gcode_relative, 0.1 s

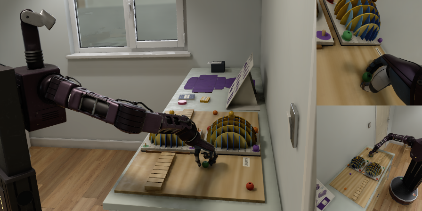R 498 -442 30, 0 0 -100, 93 -37 0, 31, tips 13 17 104, 17 61 105, 3 61 106, -8 32 49, -18 32 46. Base. Camera -431 -1377 683, 58 76 -30, 78 -62 -6

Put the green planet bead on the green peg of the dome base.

G91 G1 X0.0 Y0.0 Z0.0 A0.0 B0.0 C0.0 S7.1
